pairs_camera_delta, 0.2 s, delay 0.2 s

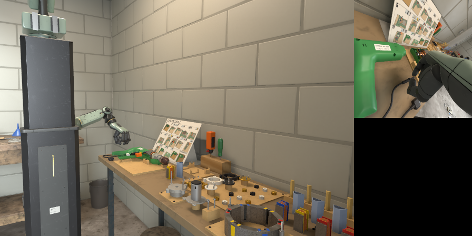R -390 193 1722, -1 100 -1, 95 1 -31, 2, tips 22 41 129, 24 72 131, 8 52 90, -13 48 80. Base. Camera 431, 1 -100 -9

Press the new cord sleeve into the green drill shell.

position x=+12 y=+5 z=-20 rotation rx=+2.0 ry=+16.6 rz=+0.9 grip=+1 thumb thumb_x=+0 thumb_y=+0 thumb_z=+0 index index_x=+0 index_y=+1 index_z=+0 middle middle_x=+0 middle_y=+0 middle_z=+0 ring ring_x=+0 ring_y=+0 ring_z=-1 | base forward=+0 left=+0 turn_left=+0.0
